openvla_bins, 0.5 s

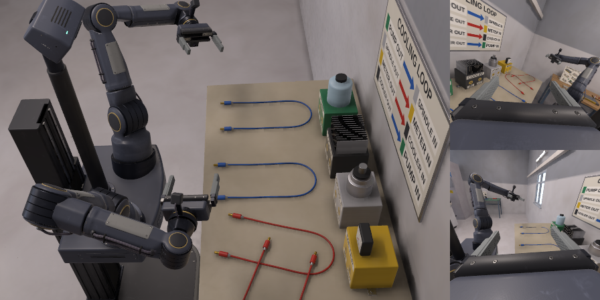R -80 78 1347, 14 -67 73, 97 -5 -23, 110. L -68 -339 1748, 40 69 -60, -89 15 -42, 110. Base. Camera 1386, -6 -69 -72

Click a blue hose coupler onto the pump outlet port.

132 128 129 128 128 128 255 132 128 130 128 128 128 255 175 133 134
